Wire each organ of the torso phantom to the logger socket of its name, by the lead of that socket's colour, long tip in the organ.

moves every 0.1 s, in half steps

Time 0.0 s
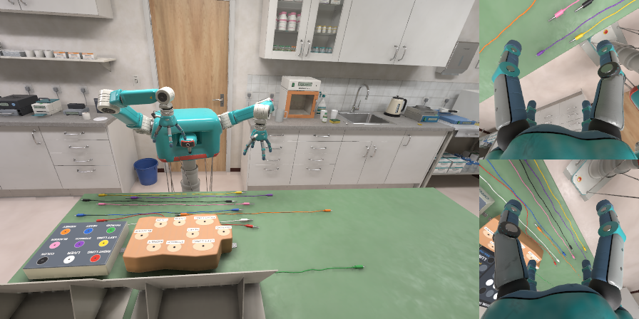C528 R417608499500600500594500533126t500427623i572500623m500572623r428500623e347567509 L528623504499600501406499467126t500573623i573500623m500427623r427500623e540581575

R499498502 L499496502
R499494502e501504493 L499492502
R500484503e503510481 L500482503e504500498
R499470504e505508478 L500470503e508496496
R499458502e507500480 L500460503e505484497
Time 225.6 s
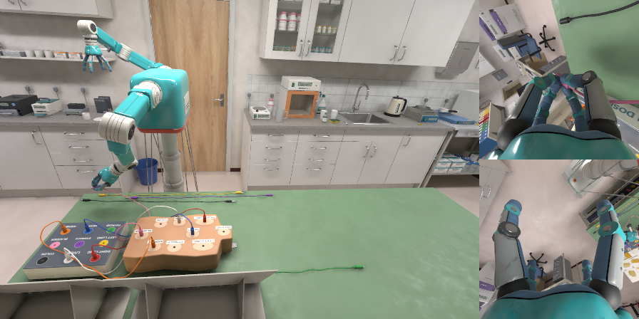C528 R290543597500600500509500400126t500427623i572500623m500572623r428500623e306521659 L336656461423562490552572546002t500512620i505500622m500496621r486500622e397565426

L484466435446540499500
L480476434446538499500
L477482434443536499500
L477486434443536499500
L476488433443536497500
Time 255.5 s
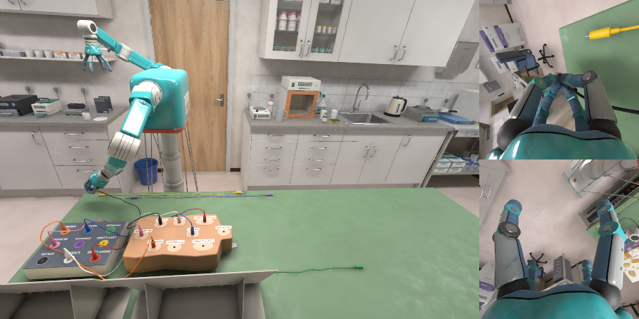C528 R290543597500600500509500400126t500427623i572500623m500572623r428500623e306522659 L318671475425566506556558560003t500512620i505500622m500496621r486500621e397586431

L527414449456526497500e496388468
L525428432451530496500
L521446421450532495500
L517460418450532495500
L517472415450534492500
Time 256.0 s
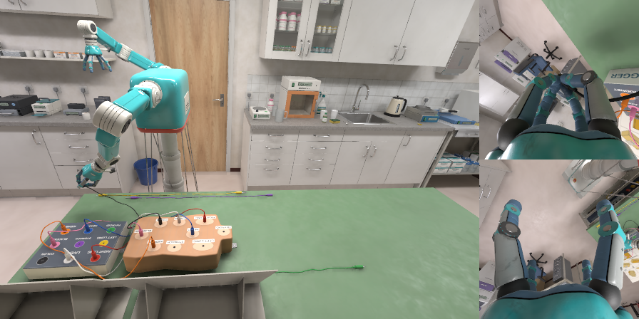C528 R290543597500600500509500400126t500427623i572500623m500572623r428500623e306521659 L325651455429570495570571508003t500512620i505500622m500496621r486500621e396557425

L515480413448534490500
L512484414448534488500
L511484415449534486500
L512484417449536486500
L512484417450536485500
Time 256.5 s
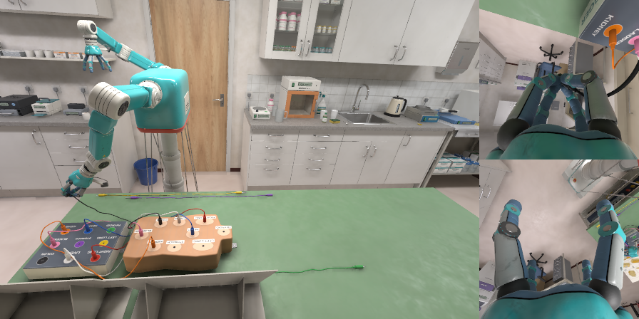C528 R290543597500600500509500400126t500427623i572500623m500572623r428500623e306521659 L328647431434573484570553452003t500512620i505500622m500496621r486500621e396543426

L514484415450536482500
L514484415450536482500
L512484414451536480500
L515484411453536479500
L514484408455536478500
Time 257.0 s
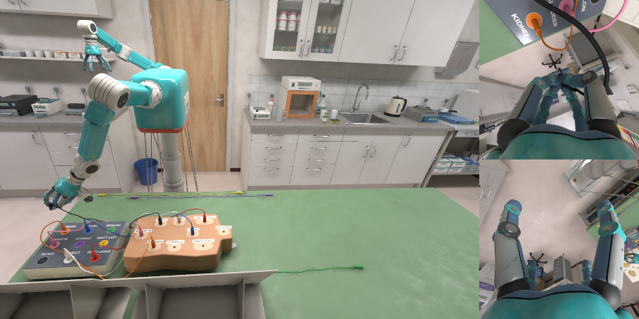C528 R290543597500600500509500400126t500427623i572500623m500572623r428500623e306521659 L332643407440575472551510415003t500512620i505500622m500496621r486500621e397538428

L514486405457536477500
L514492402458534475500
L514510402462532476500
L514534408465530479500
L510568441474522484500
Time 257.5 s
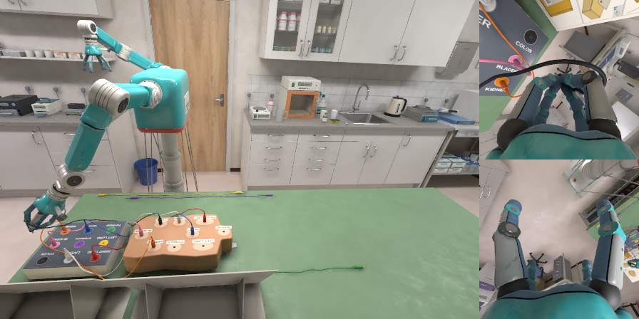C528 R290543598500600500509500400126t500427623i572500623m500572623r428500623e306521659 L335644383445576464522472407003t500512620i505500622m500496621r486500621e396544426

L505594478483514489500t500479486i466500466m500532469r533500473
L501588496491506495500t500477483i463500460m500535463r536500468
L500568500t500481487i467500469m500531471r532500475
L502546501
L502528501500500500500
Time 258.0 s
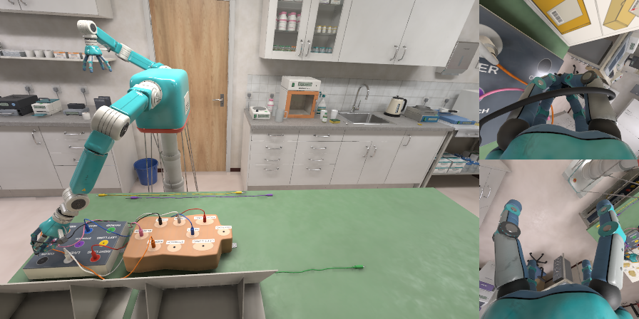C528 R290543597500600500509500400126t500427623i572500623m500572623r428500623e306521659 L336665378447576461511461409003t500512620i505500622m500496621r486500622e393564425

L503512500
hold
hold
hold
L507502501502500494500
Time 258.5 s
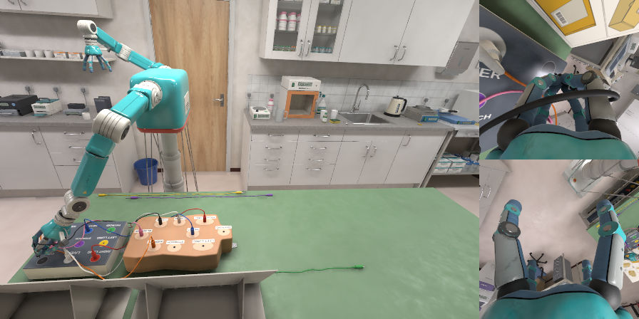C528 R290543597500600500509500400126t500427623i572500623m500572623r428500623e306521659 L336668378448576461510461409003t500512620i505500622m500496621r486500622e393566426

L513506500503500490500
L508506499
L501506498500500497500
L499506502
L496504502
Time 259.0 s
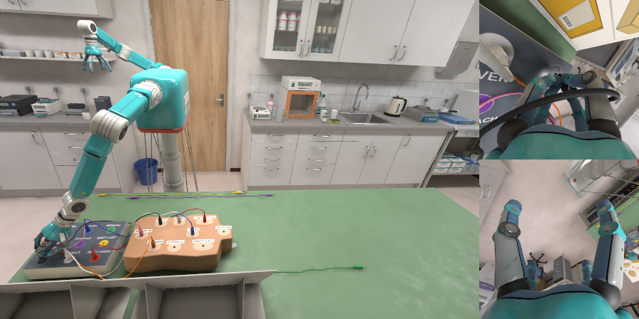C528 R290543597500600500509500400126t500427623i572500623m500572623r428500623e306521659 L337670378451579462508461408003t500512620i505500622m500496621r486500622e391566426

L496504502
L497502500
L498502499
L499504502
L499504502t500478484i464500463m500534466r535500470
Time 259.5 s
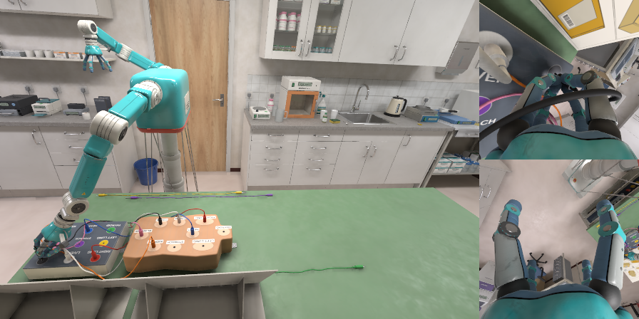C528 R290543598500600500509500400126t500427623i572500623m500572623r428500623e306521659 L336671378451579462509461408003t500512620i505500622m500496621r486500622e391567426

L500506500t500475481i462500457m500536460r538500465
Lt500473477i460500450m500538453r540500459
Lm500538454
Li460500451
L497502500t500473478
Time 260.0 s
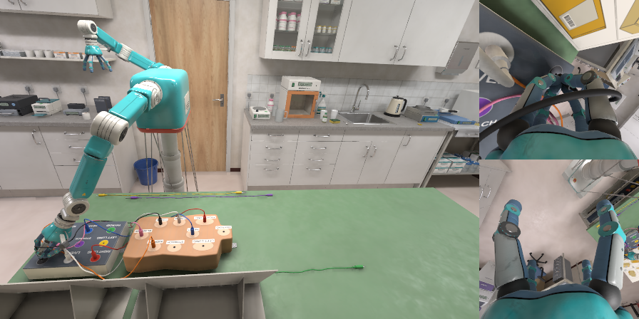C528 R290543598500600500509500400126t500427623i572500623m500572623r428500623e306521659 L337672378451579462508461408002t500512620i505500622m500496621r486500621e391568426

hold
L499508502
L502514501
L503520503
L502520501
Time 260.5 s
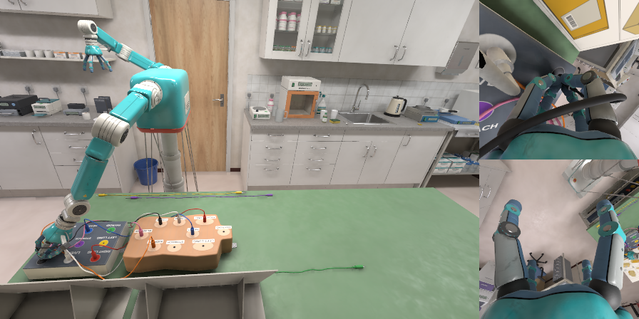C528 R290543598500600500509500400126t500427623i572500623m500572623r428500623e306521659 L337673378451578462509461409002t500512620i504500622m500496621r486500621e391570426

L502524504
L502528504
L503528503
hold
hold
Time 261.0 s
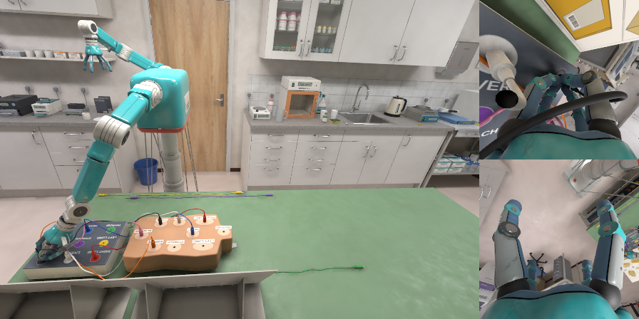C528 R290543598500600500509500400126t500427623i572500623m500572623r428500623e306521659 L337675378450578461509460409002t500512620i505500622m500496621r486500621e391572427

hold
L500508503i461500452m500537455r540500460
L500500503t500480486i468500468m500529470r533500473
L499498502t500495497i492500491m500507492r514500492
Lt500507503i513500500m500486501r496500501
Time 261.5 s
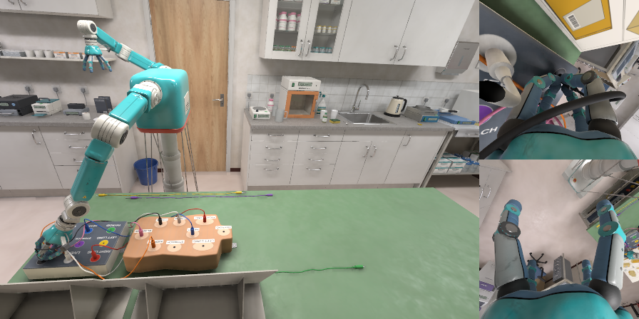C528 R290543597500600500509500400126t500427623i572500623m500572623r428500623e306521659 L337674378451579462509461408003t500512620i505500622m500496621r486500622e391571426

L500498503t500509503i515500501m500484502r494500501
Lt500508503m500485503r494500501
Lt500506503i510500503m500489503r495500501
L502498501t500502501i509500503m500491502r498500501
L508490506501502498500t500499500i509500503m500492502
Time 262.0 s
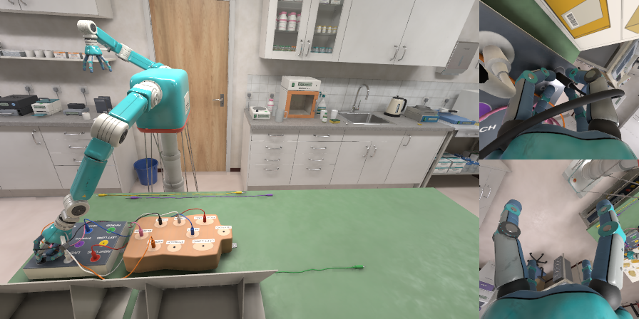C528 R290543598500600500509500400126t500427623i572500623m500572623r428500623e306521659 L336673379451579462508461408029t500522624i517500622m500480623r479500623e391570426

L514478512503504497500t500498499i509500503m500493502r501500500
L519454521504508495500m500498501
L516432534508506499500i499500500m500503500
L498422556523488514500i497500499m500504499
L478418573538468529500i496500499m500504499
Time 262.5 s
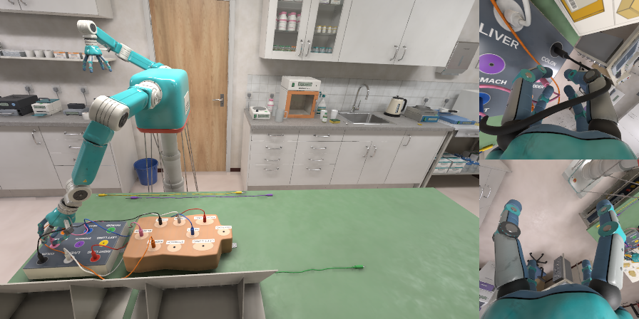C528 R290543597500600500509500400126t500427623i572500623m500572623r428500623e306521659 L338659388448580471514474404028t500520623i522500624m500479623r480500623e394554425

L461426574548454540500m500503499e526444506
L447440563552448544500m500502500
L435460537552446546500m500501500
L429476516554444548500m500499500
L448490527561444543500m500499500
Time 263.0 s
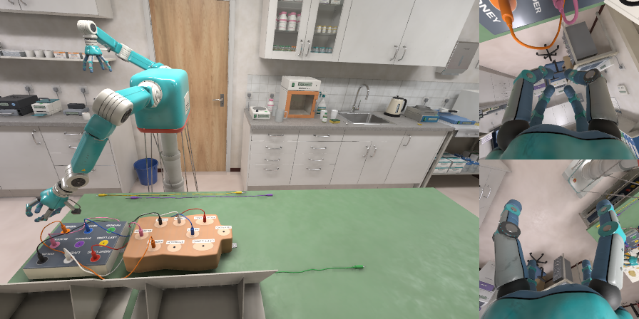C528 R290543597500600500509500400126t500427623i572500623m500572623r428500623e306521659 L322647400430567475558534426026t500520623i520500623m500481623r480500623e398549426

L476498548566448537500
L501500564569450529500
L522502568573450525500
L530504567576450522500
L533504564577450520500e529502503
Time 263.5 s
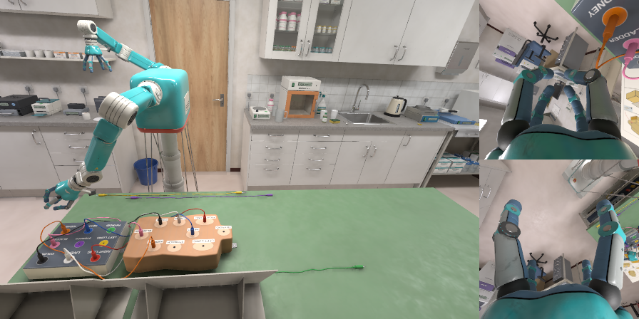C528 R290543597500600500509500400126t500427623i572500623m500572623r428500623e306521659 L324648417424563482564577498027t500520623i520500623m500480623r480500623e402552426

L532504561577450517500e533508504
L534504559575448516500e530512504
L533504557575448516500
L532504555577448514500
L532504555577448514500
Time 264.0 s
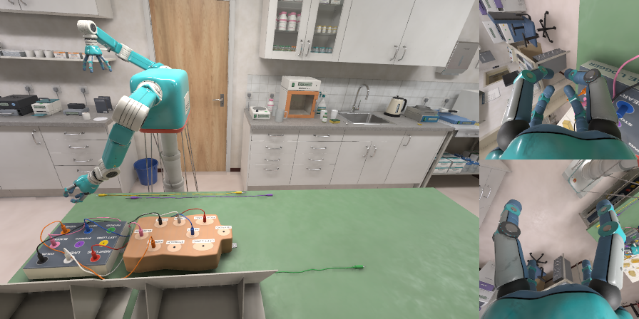C528 R290543597500600500509500400126t500427623i572500623m500572623r428500623e306521659 L332649432422562487538562569027t500520623i520500623m500480623r480500623e411555427

L532502555577448514500
L532502555576448512500
L530502554576448512500
L530504554575448510500
L533504554576448509500e574546536
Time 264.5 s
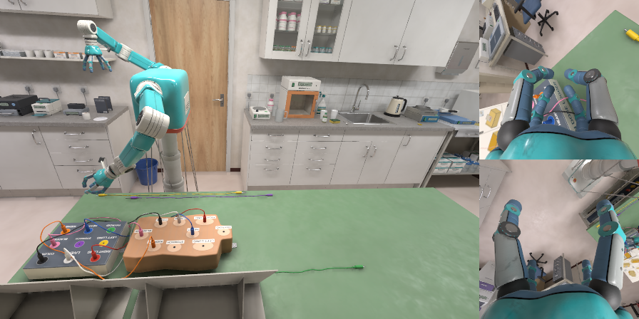C528 R290543597500600500509500400126t500427623i572500623m500572623r428500623e306521659 L341651448421560491483492598027t500520623i520500623m500480623r480500623e426563432

L533502554576448509500e576550546
L532502555576448509500e573548550
L530502554576448506500e569544555
L530504554576446506500e565542560
L533504557574446505500e553532555
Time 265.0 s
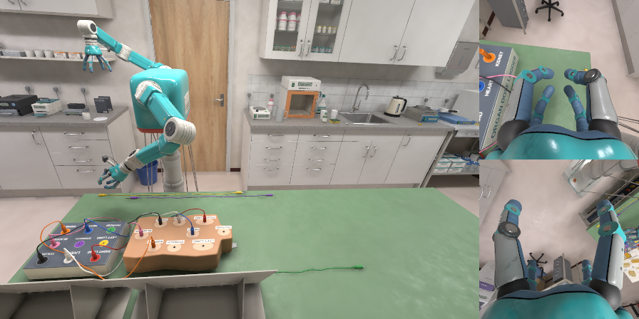C528 R290543597500600500509500400126t500427623i572500623m500572623r428500623e306521659 L350652464421560493444433549027t500520623i520500623m500480623r480500623e445576446

L534504559576448503500e539520543
L534506559576446503500e532518540
L535508561574446502500e535516542
L538510563574446499500e533516548
L539516566572446498500e531518550
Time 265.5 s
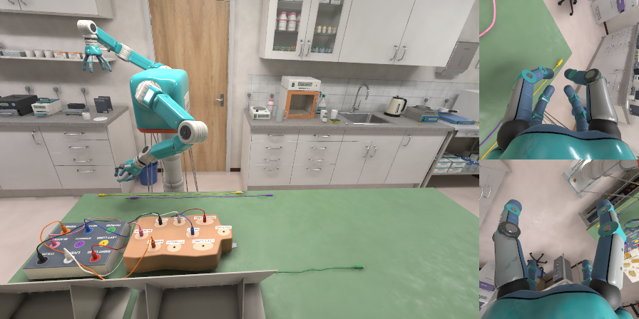C528 R290542597500600500509500400126t500427623i572500623m500572623r428500623e306521659 L360655481423564495442427464027t500520623i520500623m500480623r480500623e456581458

L537528565567448498500e533528567
L532540558558454499500e529532571
L523544538537470500500e515532560
L511542515514486499500e507528542
L503524503503494500500e500520521
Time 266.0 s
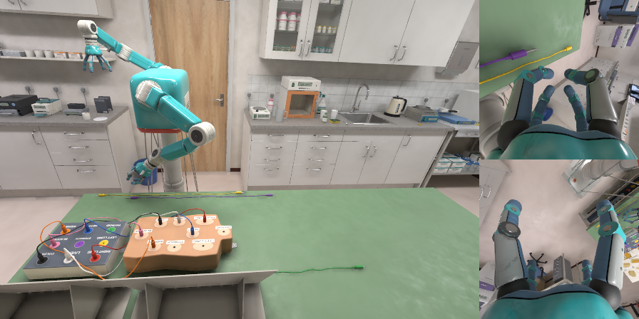C528 R290543597500600500509500400126t500427623i572500623m500572623r428500623e306521659 L366665492425566495459447426027t500520623i520500623m500480623r480500623e462588475

L500506500e499508504
Le498502499
hold
hold
hold
L500498497
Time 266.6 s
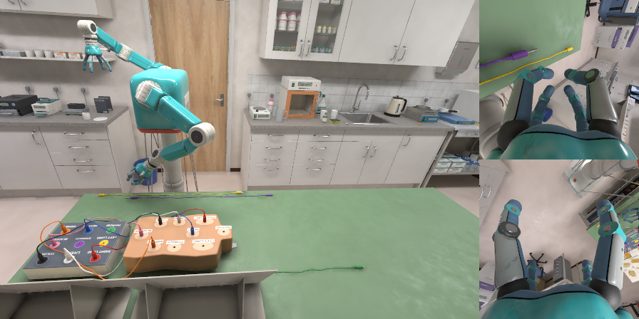C528 R290543597500600500509500400126t500427623i572500623m500572623r428500623e306521659 L366666492425566494459447426027t500520623i520500623m500480623r480500623e462589475

hold
hold
hold
L501516496i501500500m500499500
L503536490
L504554483500498500500
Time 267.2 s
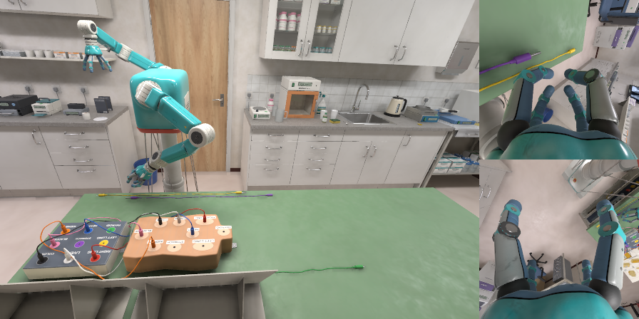C528 R290543597500600500509500400126t500427623i572500623m500572623r428500623e306522659 L366670491425566494459447426027t500520623i520500623m500480623r480500623e461591477

L507568480500496500500
L505568481500496500500
L505558488
L502542494
L501528496
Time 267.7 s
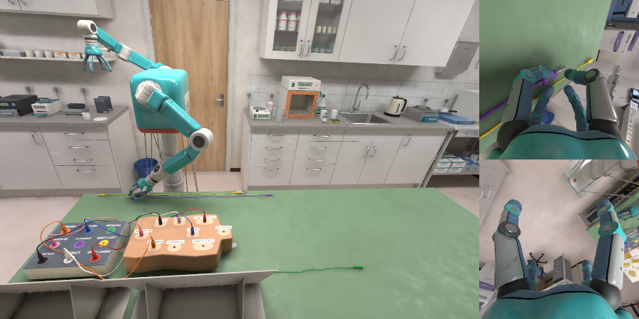C528 R290543597500600500509500400126t500427623i572500623m500572623r428500623e306521659 L367686487425565493461447425028t500520623i521500623m500479623r480500623e459601488

L501516498
L501512498t500496500i495500500m500503500r505500500
L503512497t500495500m500503501
L503512497t500495500i502500501m500497501r506500500
L502514494t500495500r506500500
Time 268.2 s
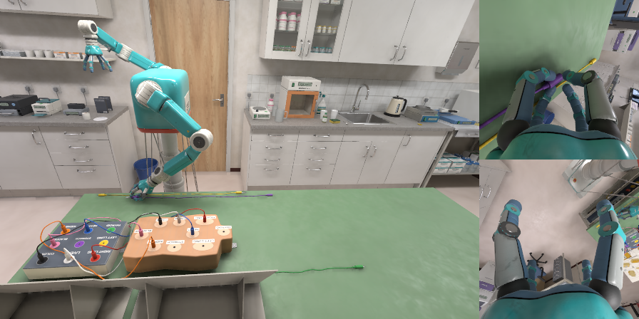C528 R290543598500600500509500400126t500427623i572500623m500572623r428500623e306521659 L367688487425565493461447425019t500516623i516500623m500484622r484500623e459602490

Lt500495500r506500500
L504514495t500495500i504500501r506500499
Lt500495500r506500499
Lt500495500r506500500
Lt500495500r505500500
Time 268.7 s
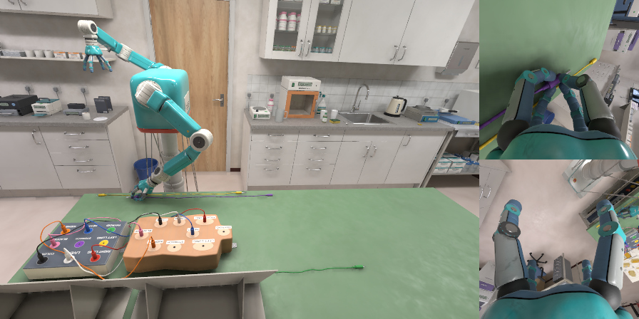C528 R290543598500600500509500400126t500427623i572500623m500572623r428500623e306522659 L367688487425565494461447425011t500508623i516500622m500484621r492500623e459602490

Lt500495500r505500500
Lt500494499r508500501
Lt500492495i493500497m500506498r514500495
Lt500477483i474500483m500525484r532500473
Lt500467470i461500465m500538466r542500448
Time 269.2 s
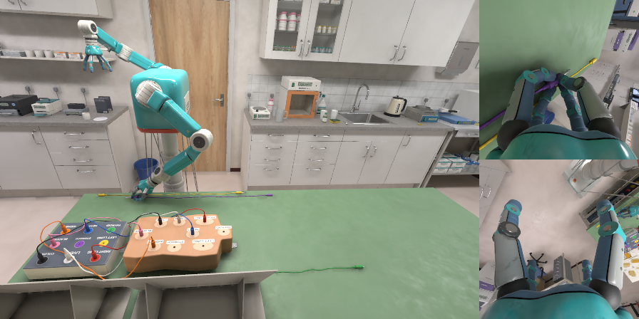C528 R290543598500600500509500400126t500427623i572500623m500572623r428500623e306522659 L367688487424565494461447425006t500505623i515500622m500485621r494500626e459602490

Lt500466467i458500459m500540460r544500441
Lr543500443
Lt500469469r543500444
hold
Lt500469470
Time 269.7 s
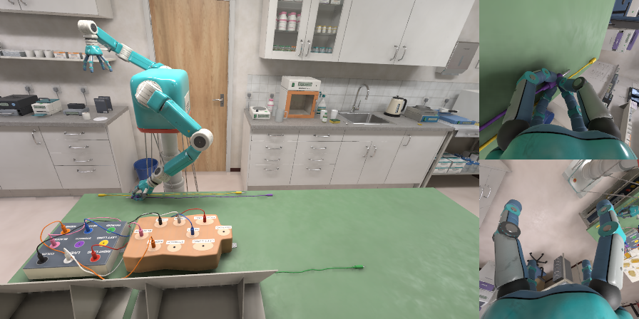C528 R290543598500600500509500400126t500427623i572500623m500572623r428500623e306521659 L367688487424565494461447425003t500502621i514500621m500486621r495500625e459603492

hold
hold
hold
hold
L504506495
L507498495
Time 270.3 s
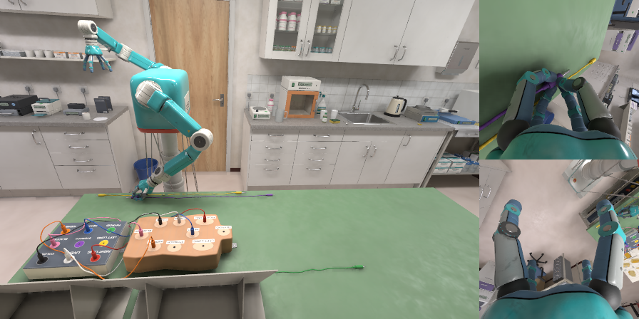C528 R290543598500600500509500400126t500427623i572500623m500572623r428500623e306522659 L367688487424565493461447425003t500502621i514500622m500486621r495500624e459602491

L507486495
L507472498
L506464502t500471473i461500463m500538464r542500449
L505466504t500476480i466500472m500534473r538500460
L503478503t500477482i468500475m500532476r536500464
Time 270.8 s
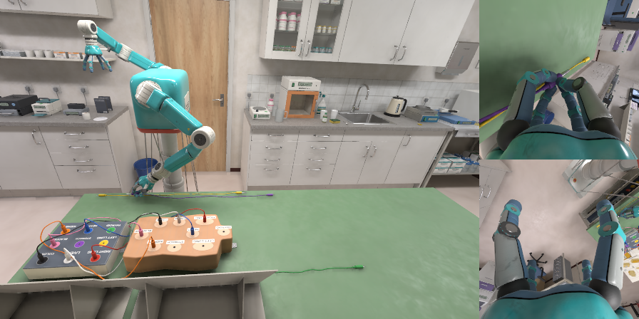C528 R290542597500600500509500400126t500427623i572500623m500572623r428500623e306521659 L369681487425566493461447425003t500502621i514500622m500485621r495500624e461597486

hold
L500498500
hold
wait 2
Lm500532475
L500496497
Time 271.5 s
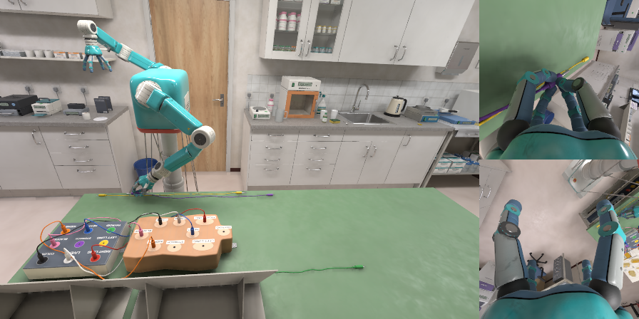C528 R290543597500600500509500400126t500427623i572500623m500572623r428500623e306521659 L369681487425566493461447425003t500502621i514500622m500485622r494500625e462597486

L493488486
L483478473498500499500
L473464454491502495500
L467450436484506492500
L465438421479508488500
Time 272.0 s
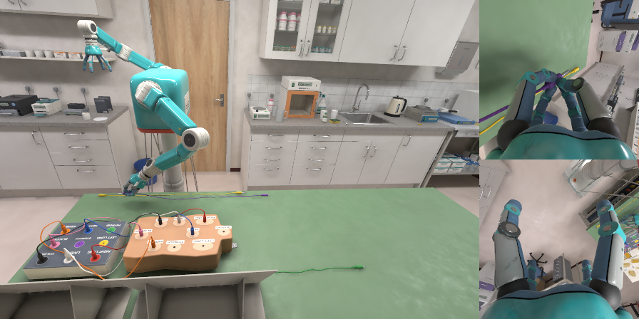C528 R290543597500600500509500400126t500427623i572500623m500572623r428500623e306521659 L363672474428568489456443431003t500501621i514500622m500485622r494500625e456591467

L468430413474510484500
L475426411470512480500
L486424410468514476500
L503424412466516475500
Re500500500 L514432421469518474500e415360439
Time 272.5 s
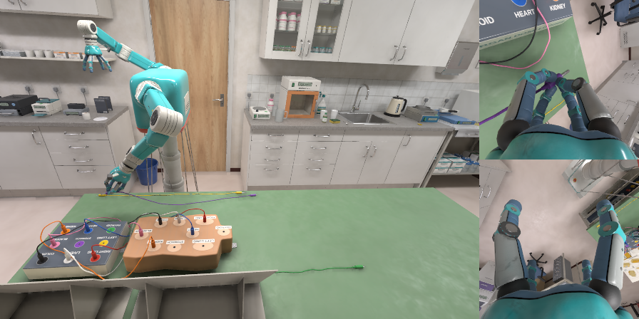C528 R290543597500600500509500400126t500427623i572500623m500572623r428500623e306521659 L360653449441577477435438456003t500501621i514500622m500485622r494500625e437563437

L515458450478512479500t500476480i466500473m500534473r538500461e377374444
L513478475488508490500t500474476i463500467m500537467r541500454e350404458
L511484481492506494500t500474477i464500468m500536468r540500455e372430479
L511486483492504494500t500478482i468500475m500532475r537500464e404454493
L516486484492504494500
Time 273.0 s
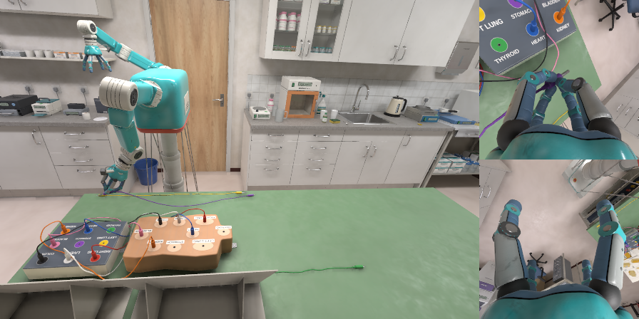C528 R290543597500600500509500400126t500427623i572500623m500572623r428500623e306521659 L363647441448580472426440468003t500501621i514500622m500485622r494500625e404539428

L516486484494504495500
L516488484494504492500
L514486483494504492500
L514486483494504492500e460478511
L533482470486508486500e463474513
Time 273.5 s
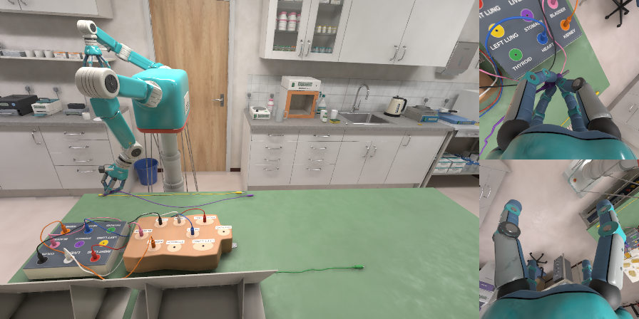C528 R290543597500600500509500400126t500427623i572500623m500572623r428500623e306521659 L367644436452582468421444475003t500501621i514500622m500485622r494500625e388531431

L562474450476516475500e458464519
L584470440471522466500e471462520
L591474441471522463500e495472512
L596480445474522463500e515480504
L602482447477522460500e520488501
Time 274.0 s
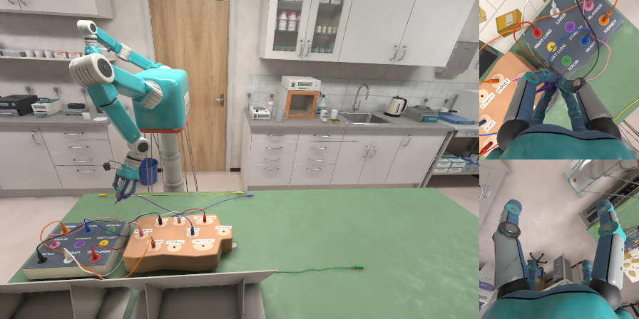C528 R290543597500600500509500400126t500427623i572500623m500572623r428500623e306521659 L388638422470585457406467501003t500501621i514500622m500485622r494500625e383523435

L603484448479522459500e520494498
L600486448481522461500e517502496
L600486448482522459500e519506495
L602484447485520459500
L603484445487520463500
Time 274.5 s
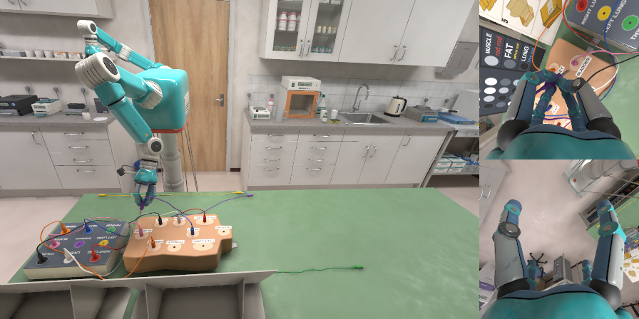C528 R290543597500600500509500400126t500427623i572500623m500572623r428500623e306521659 L420633406495584446404511526003t500501621i514500622m500485622r494500625e388523434

L606486445488518464500e533516489
L607496446493516465500
L605508447493514468500
L583538457495512475500
L545578475497508482500t500477480i466500472m500534473r538500461
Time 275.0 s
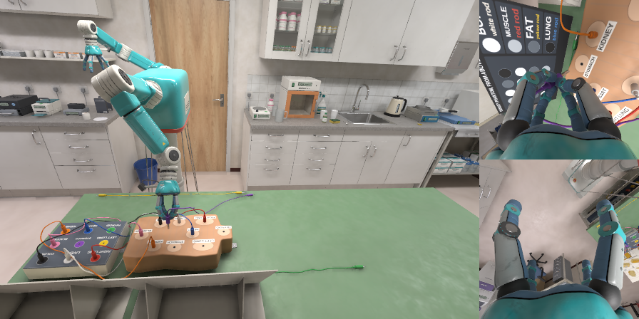C528 R290543597500600500509500400126t500427623i572500623m500572623r428500623e306521659 L445636394509580441415537537003t500501621i514500622m500485622r494500625e400532430

L515590492498504490500t500474477i463500467m500537468r541500454
L503576500t500472472i461500461m500539462r543500447
L500554500t500473474i462500463m500539464r542500450
L499536502t500477481i467500473m500534473r538500461
L499518502t500478482i468500475m500532475r537500464
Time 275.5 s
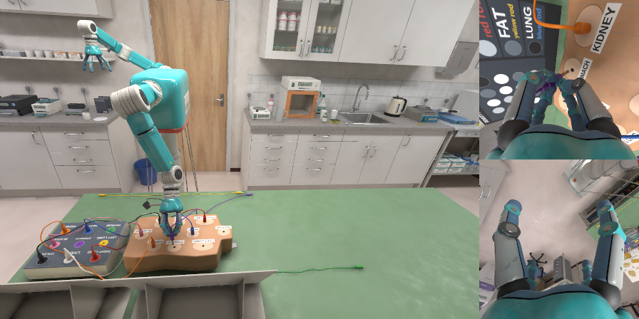C528 R290543597500600500509500400126t500427623i572500623m500572623r428500623e306521659 L447656393512579440417541538003t500501621i514500622m500485622r494500625e412545428

hold
hold
hold
hold
L503498500
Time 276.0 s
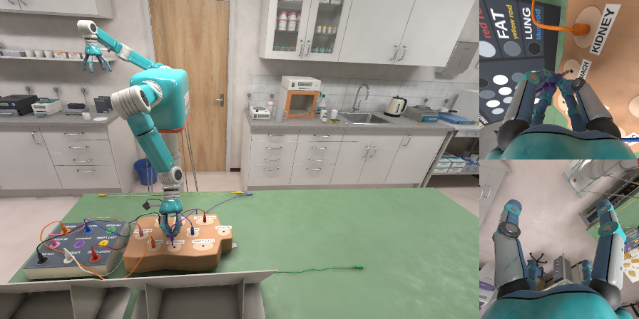C528 R290543597500600500509500400126t500427623i572500623m500572623r428500623e306521659 L446656393512579440417541538003t500501621i514500622m500485622r494500625e412546428

L504498501
hold
hold
hold
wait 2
L503500503503500503500
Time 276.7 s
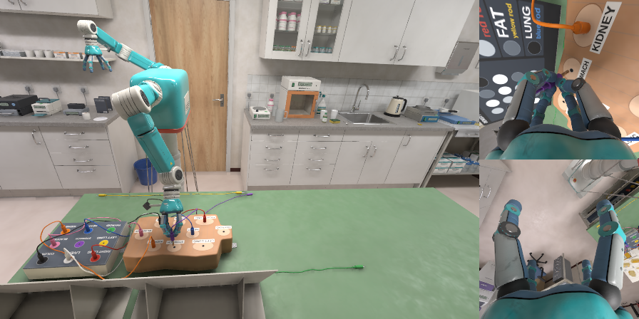C528 R290543597500600500509500400126t500427623i572500623m500572623r428500623e306521659 L447656393512580441417541538002t500501621i514500622m500485622r494500625e413546428

L503504505503500505500
L503506503
L503508500e501514498
L503508497
L503506497
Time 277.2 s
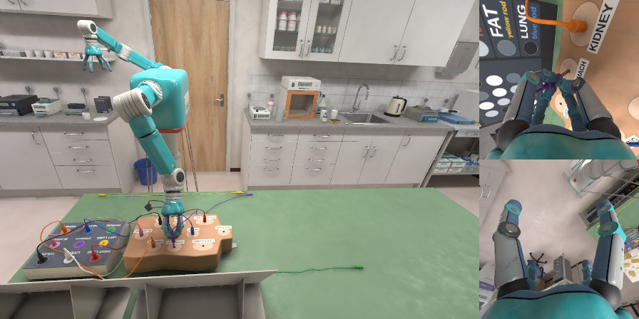C528 R290543597500600500509500400126t500427623i572500623m500572623r428500623e306521659 L447658393510581442416539539002t500501621i514500622m500485622r494500625e413548428

L504504498
L503504500
L500506500
L500506500
hold
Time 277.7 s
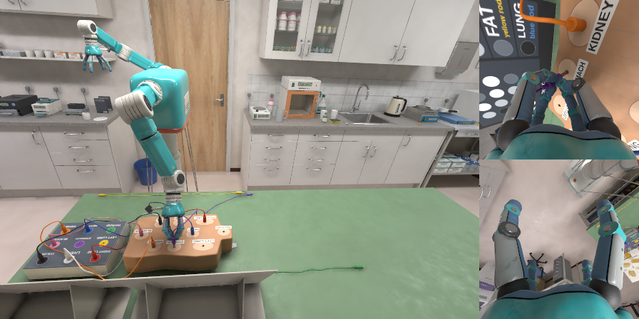C528 R290543597500600500509500400126t500427623i572500623m500572623r428500623e306521659 L448660393510581442416538539002t500501621i514500622m500485622r494500625e414549428

L502500501
hold
hold
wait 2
L500506500
L500514500
